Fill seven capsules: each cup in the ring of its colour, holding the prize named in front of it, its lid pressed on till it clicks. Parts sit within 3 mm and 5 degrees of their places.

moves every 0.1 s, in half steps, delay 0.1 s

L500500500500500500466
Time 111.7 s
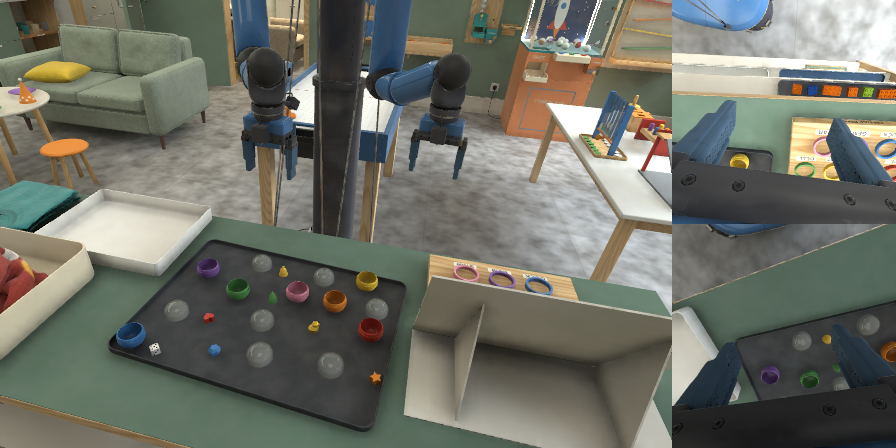C534 R467609464500600500593500464094e448567540 L564609473500600500593500464094e537575545

R494496500498502499500 L502498494500498500500
R484492500498504499500 L505498483498492499500
R467486499494508498500 L510496463496484499500
R451480499492512498500 L516492442497476497500
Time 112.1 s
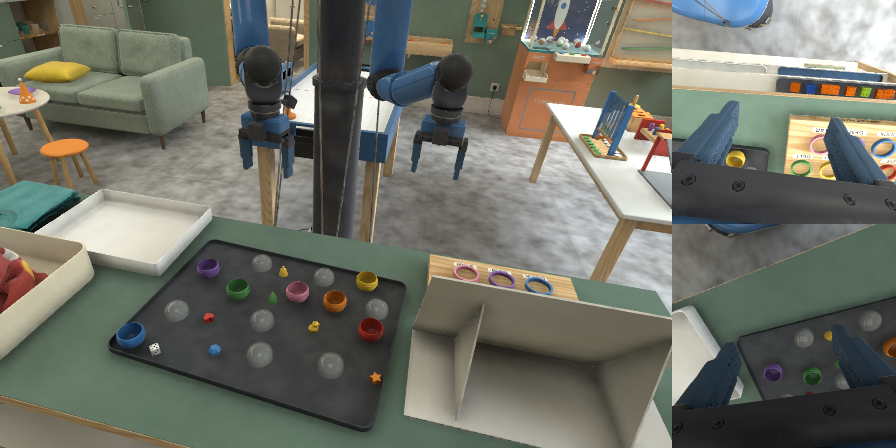C534 R465608464500600499593499462094e447567540 L565609471500600499595499468081e538575543

R437474502490516499500 L518488428495468496500
R431470504488518499500 L518486420492466498500
R429470508488518499500 L518482418492466498500
R428468512488518499500 L518478418492464498500
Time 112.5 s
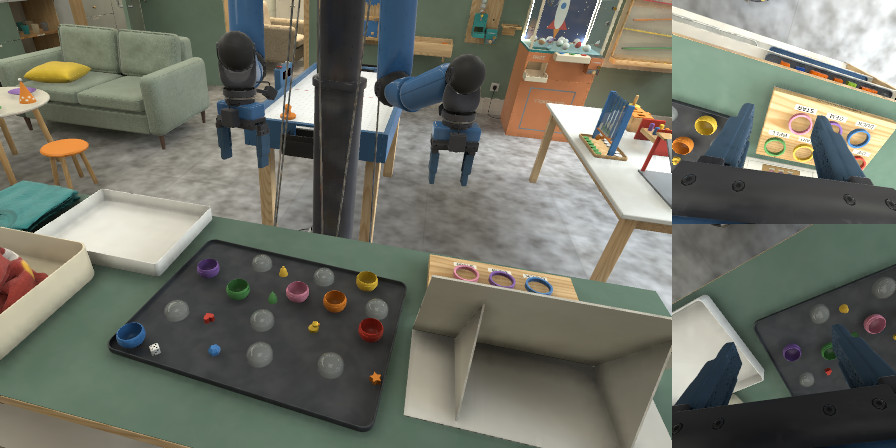C534 R451602464501599490587494451094e443569545 L569606454503600495600497492060e542575530

R431466517487518501500 L518474420492464500500
R433466519487518501500 L516470419492466500500
R434466523487518501500 L513466421490466499500
R434466528487518503500 L511464420490464499500
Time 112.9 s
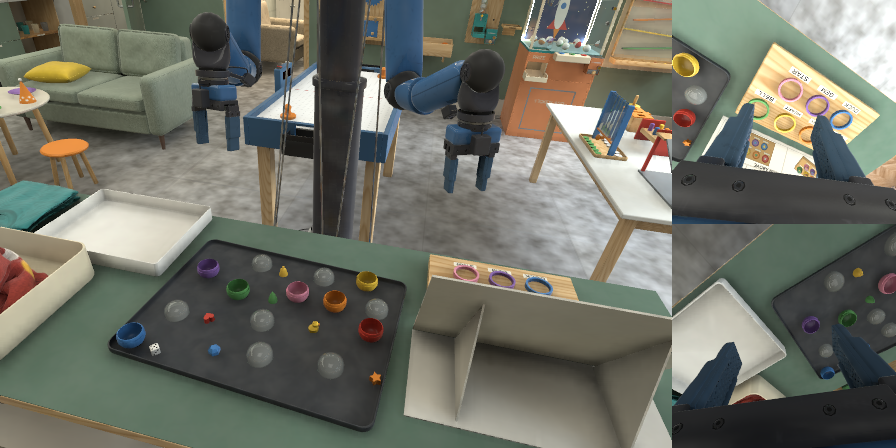C534 R435594468500598480580488441094e439571551 L572601436505599491598496519060e547572515

R438466529489516503500 L508462424492466500500
R444466530489516503500 L509462428491468502500
R456472525491514502500 L507468444491474502500
R470482519494510500500 L504476464494484500500
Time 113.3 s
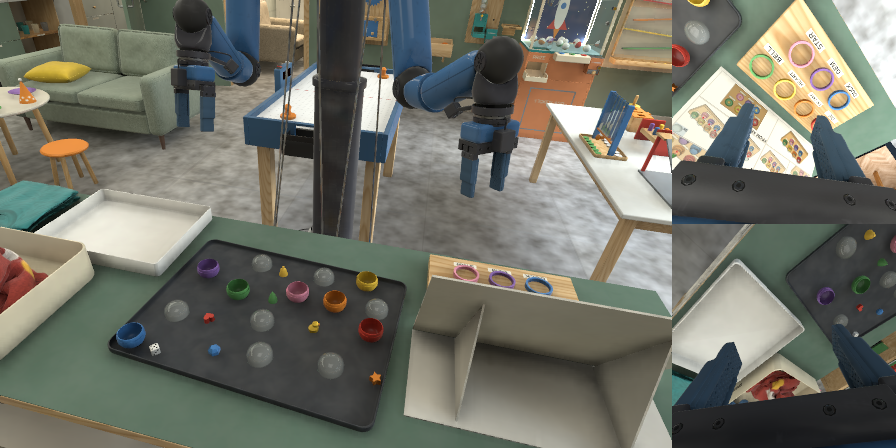C534 R422587474495596471572483433094e436573558 L575593420508599486590499543060e550566500

R485490510 L501486482498492501500
hold
R500500500499500502500
L500500500498500499500
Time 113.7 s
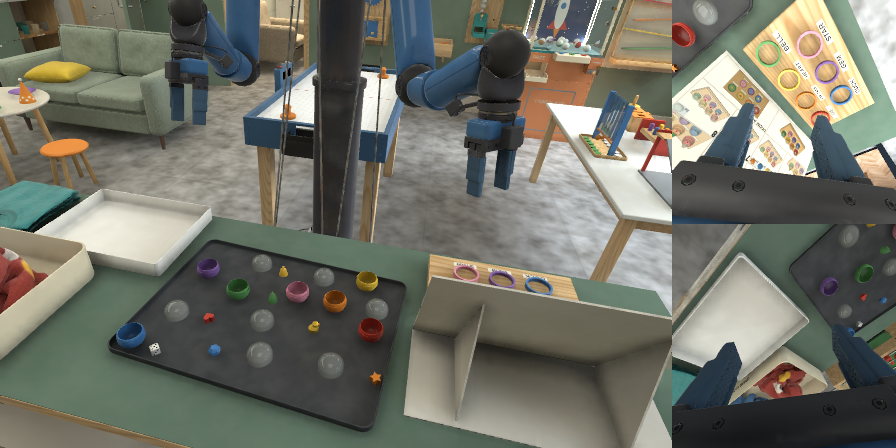C534 R420585476495595470570482431094e436573559 L575590416508599485588500548060e551564496

hold
hold
B502499497
B508498490
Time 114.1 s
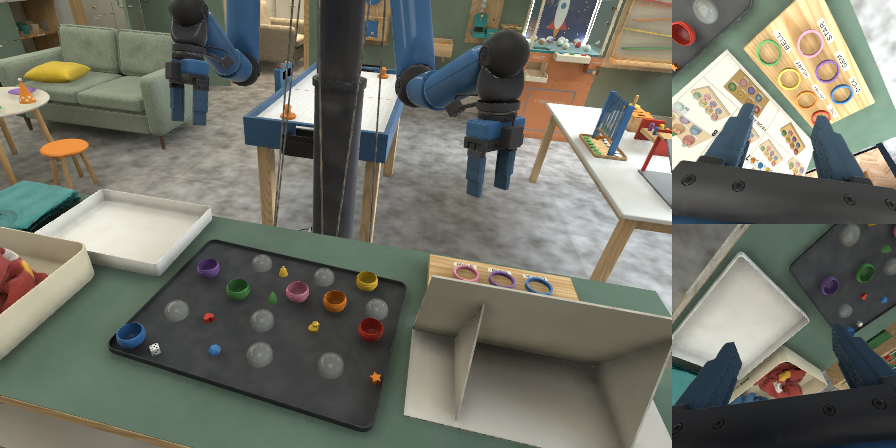C534 R420585476494595469570482431094e436573560 L575590416508598484588500548060e551564496

R498500499 B516495480
L497500495 B522493472
B527491465
B530490462
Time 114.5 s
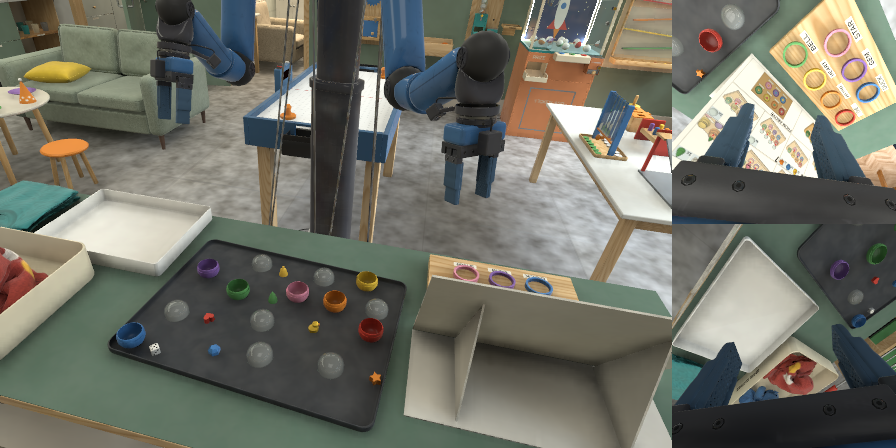C534 R409585476492595470565482426094e431573558 L560590406507598484591501542060e542564489

B530490462
B527491465
L503498504500500500500 B522493470
B516495478
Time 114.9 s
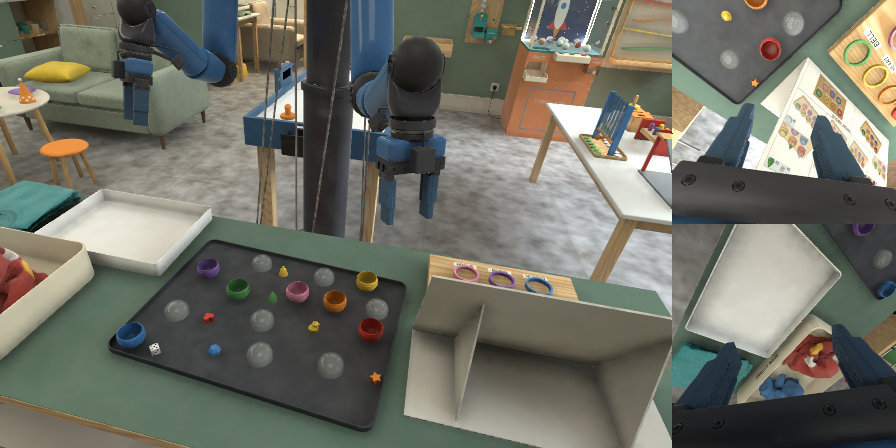C534 R388586475489595471556482419094e421573555 L530590389505598484595500532060e524564473

B508497488
hold
hold
hold
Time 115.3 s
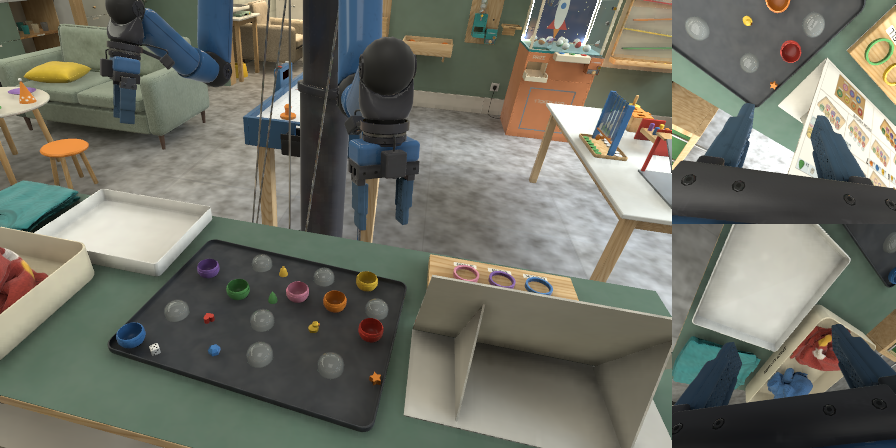C534 R383585477488595471554482418094e417573555 L523590386505599484596500529060e516564469

hold
hold
hold
R498504500 L498502500
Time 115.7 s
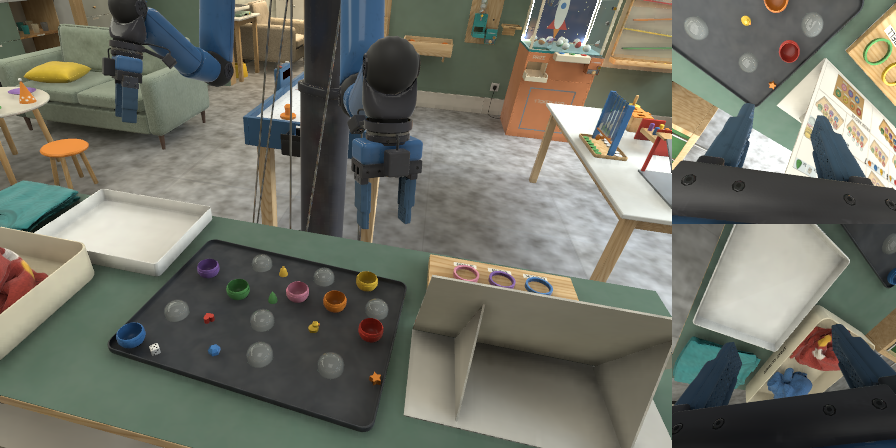C534 R384585477488595471554482418094e417573555 L523590386505598483596500529060e516564469

R500510502e500512500 L500510502e500512500
R502522502e500526498 L502522502e500524500
R502532500e500536498 L502534500e500536500
R500544498e502540502 L500544498e500540502
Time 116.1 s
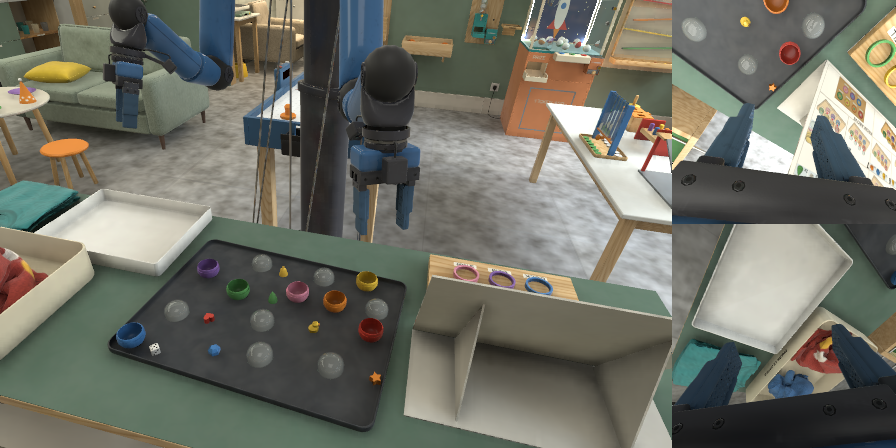C534 R384589477488595471554482418094e417576555 L523594386505598483596500529060e516567469

R500552500e502542506 L500552500e500542504
R500548500e502542504 L500548500e500542504
R500542500e500542500 L500542500e500542500
R500538502e500542500 L500540502e500542500
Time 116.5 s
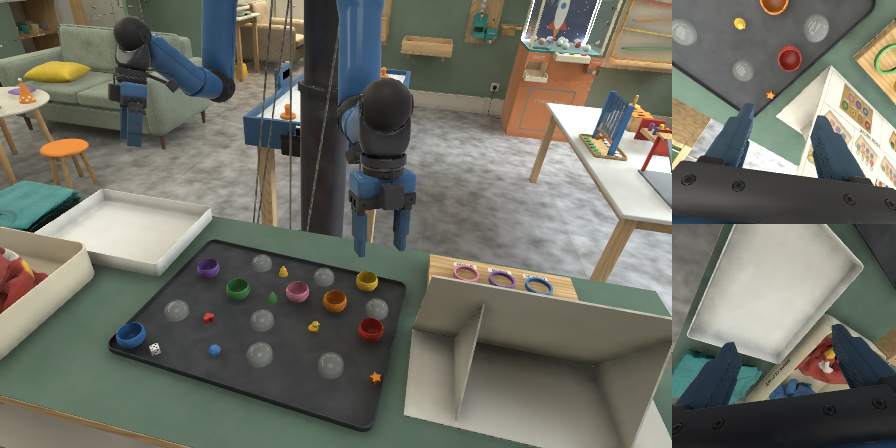C534 R384600477488595471554482418094e418585556 L523605386505598483596500529060e516576470

R500540502e500542500 L500540502e500542500
R500540500e500542500 L500540500e500542500
R500540500e500542500 L500540500e500542500
R500540500e500542500 L500540500e500542500
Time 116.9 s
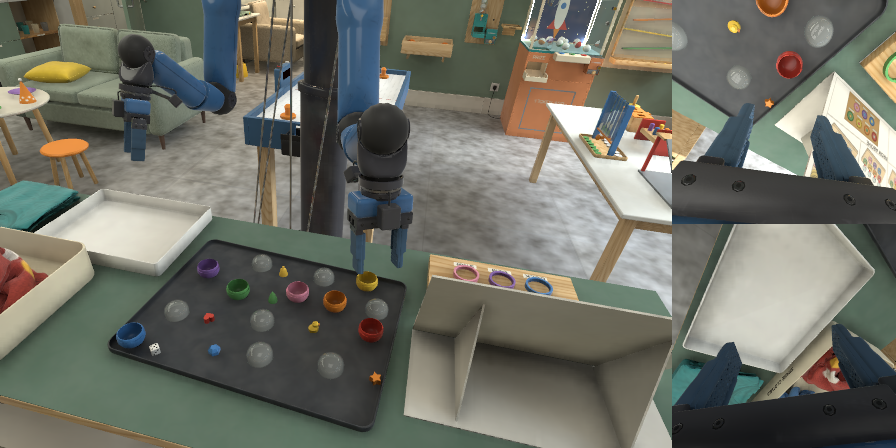C534 R384609477488595471554482418094e417594556 L523614386505598483596500529060e516585469

R500540500e500542498 L500540500e500542500
R500540500e500542498 L500540500e500542500
R500542500e500542500 L500542502e500542500
R500540500e500542500 L500540502e500542500
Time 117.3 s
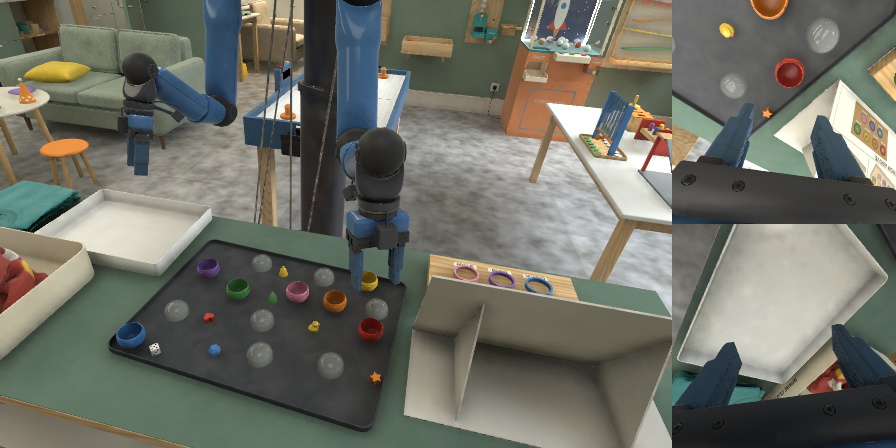C534 R384618477488595471554482418094e417603556 L523623386505598483596500529060e516594469

R500540500e500542500 L500540500e500540500
R500534500e498540498 L500534500e500540498
R500524502e498536494 L500524500e500534496
R500510500e498520496 L500510500e500520496
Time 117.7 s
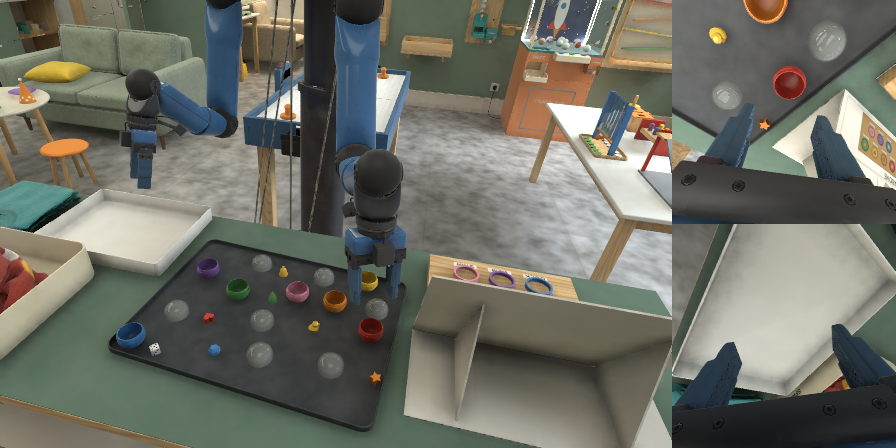C534 R384626477488595471554482418094e417613556 L523631386505599483596500529060e516603469

R500502500
hold
hold
hold
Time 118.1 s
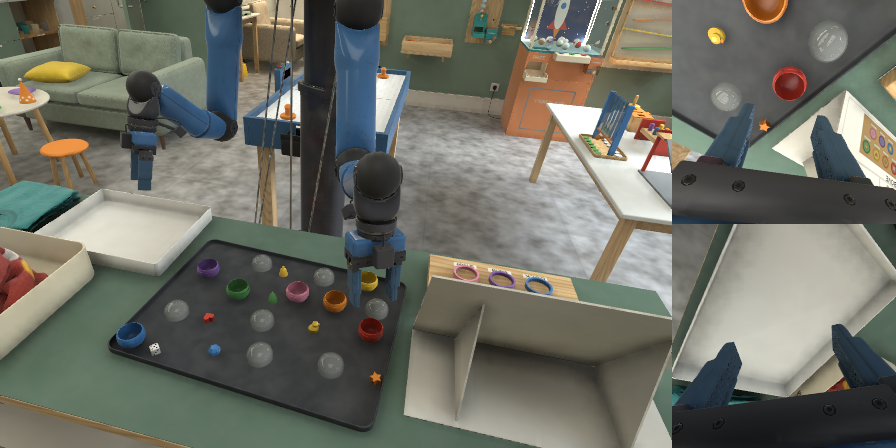C534 R384627477488595471554482418094e417615555 L523632386505598483596500529060e516606469

L504512502
L506526502
L506542502
L502554502
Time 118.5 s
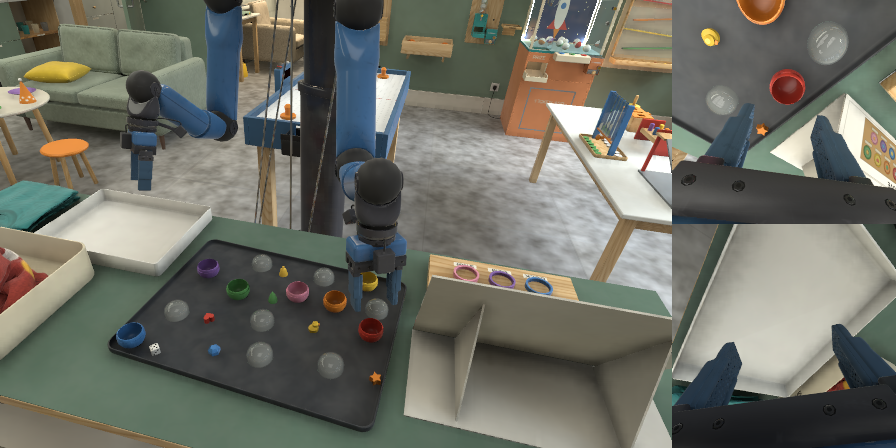C534 R384627477488595471554482418094e417615555 L524636386505598483596500529060e516606470

L500548500
L500534500
L500518500
hold
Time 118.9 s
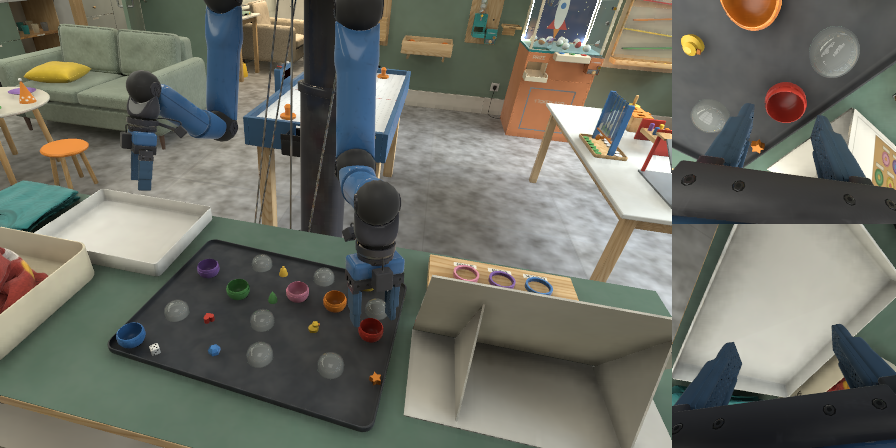C534 R384627477488595471554482418094e417615555 L524645386505599484596500529060e516608473

hold
hold
hold
L502518502
L502536502
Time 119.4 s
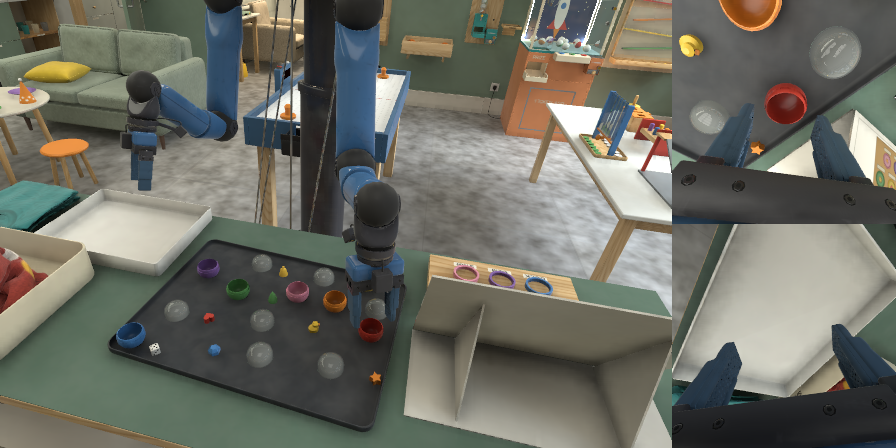C534 R384627477488595471554482418094e417615555 L524646386505598483596500529060e516608473

L502540502
L500530500
L500518500
hold
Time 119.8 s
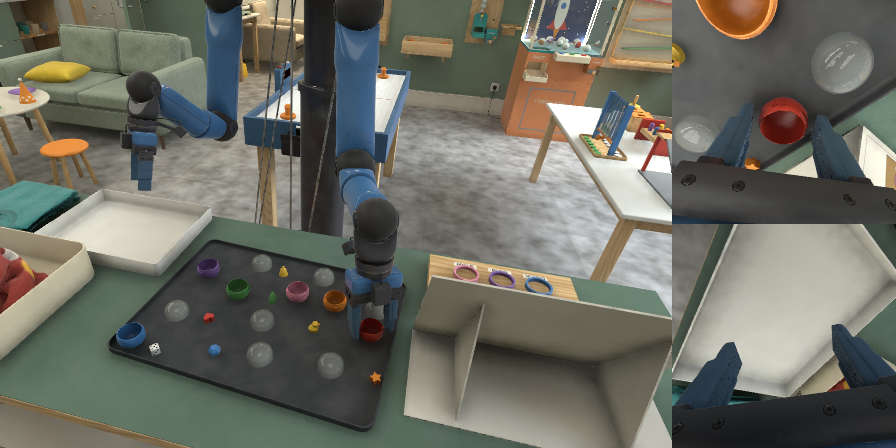C534 R384627477488595471554482418094e417615555 L524653386505599483596500529060e516609475

L500500502
L500500502500500500475
hold
hold
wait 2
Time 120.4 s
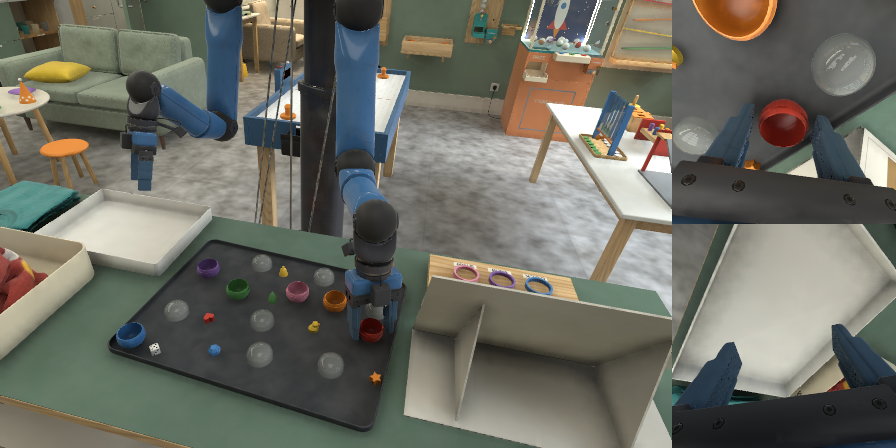C534 R384627477488595471554482418094e417615555 L524654386505598483596500529060e516609475

hold
hold
hold
L502476500
L506452502
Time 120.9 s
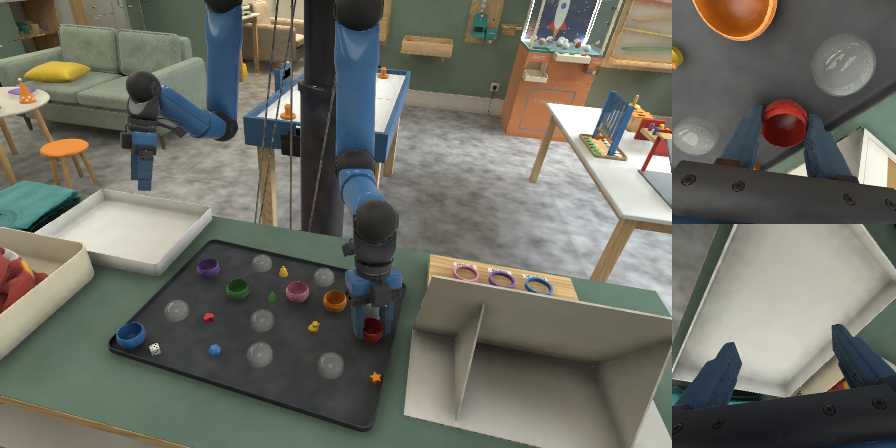C534 R384627477488595471554482418094e417615555 L524654386505598483596500529044e516609475

L523434511
L545428523
L570440530
L588462535
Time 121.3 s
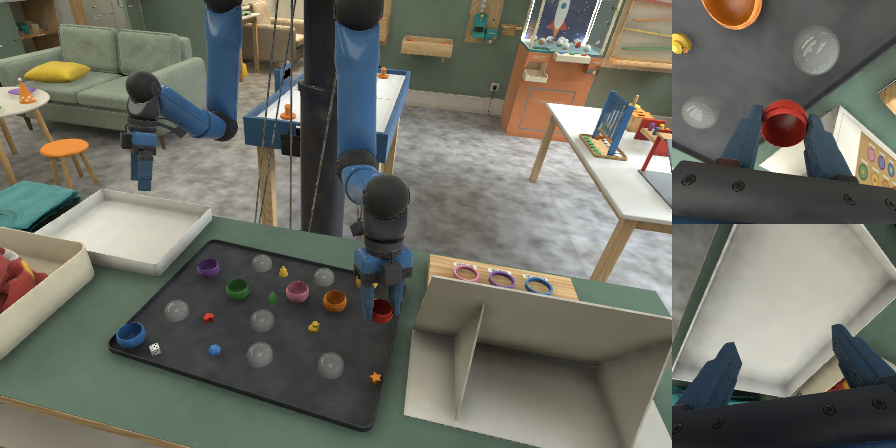C534 R384627477488595471554482418094e417615555 L529641389505598483596500529044e518608474

L596482535
L600492534
L603498530
L603500524
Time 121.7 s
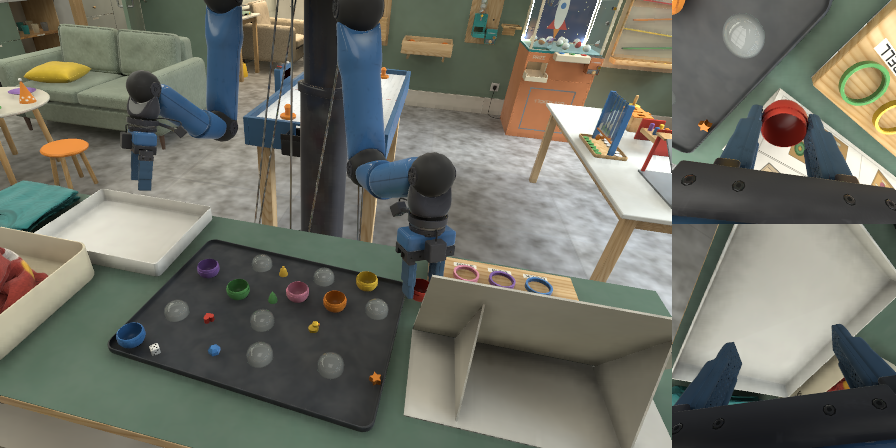C534 R384627477488595471554482418094e417615555 L550635397504598483596501529044e525609476

L605500518
L605498514
L604498510500500498500
L606500504
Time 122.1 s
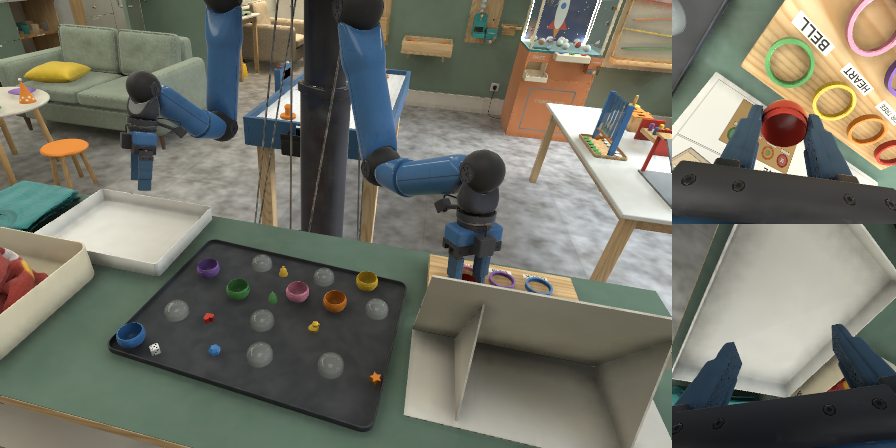C534 R384627477488595471554482418094e417615555 L573635401504599483596501529044e534607476

L606500500
L604500496
L605500490
L605502486
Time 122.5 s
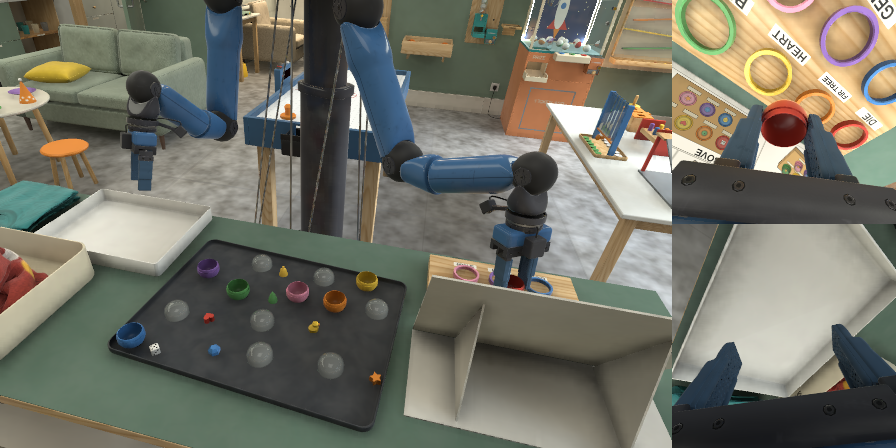C534 R384627477488595471554482418094e417615555 L596636401505599484596500529044e546601471

L601504482
L591506479
L569508482
L545510486
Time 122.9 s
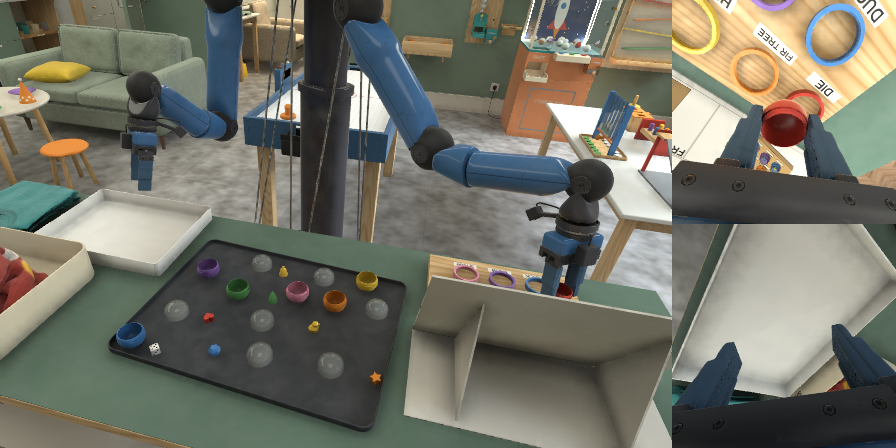C534 R384627477488595471554482418094e417615555 L618637398504599484596501529044e560588464

L520506493
hold
hold
hold
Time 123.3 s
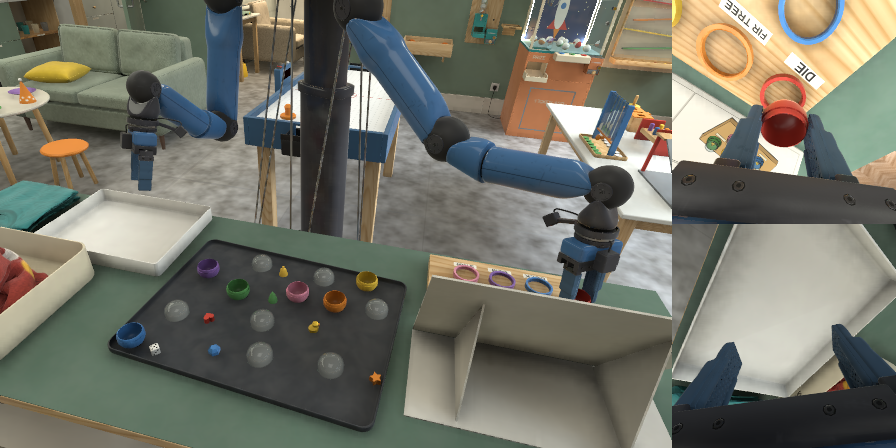C534 R384627477488595471554482418094e417615555 L624638396505598483596500529044e564583462

hold
L498522500
L496542500
L496544500
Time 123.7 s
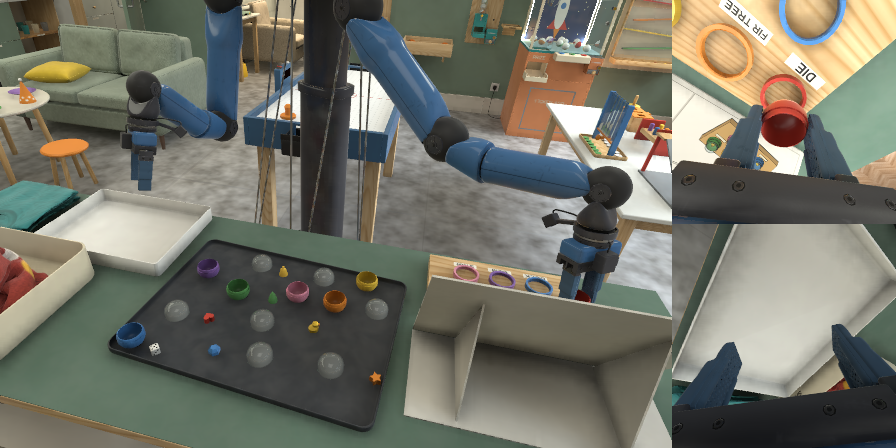C534 R384627477488595471554482418094e417615555 L624640396505598483596500529044e564583462

L498536500500500500513
L500520500
hold
hold
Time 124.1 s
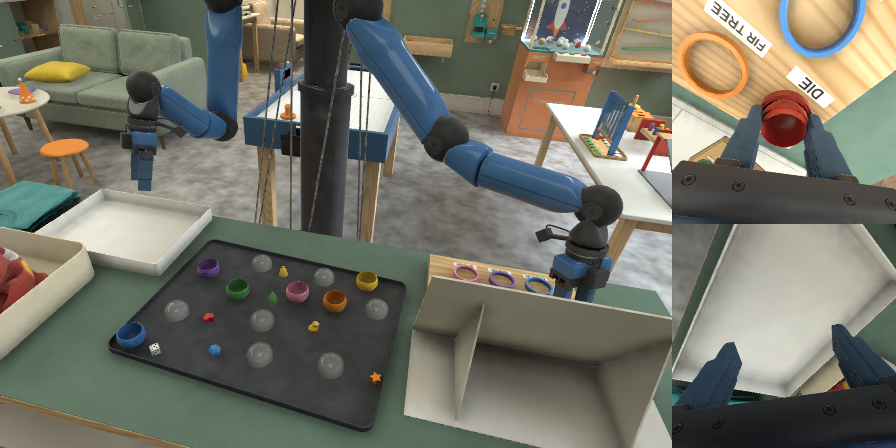C534 R384627477488595471554482418094e417615555 L623648396505599484596500529044e564583462

hold
L500500500
hold
hold
L500476500
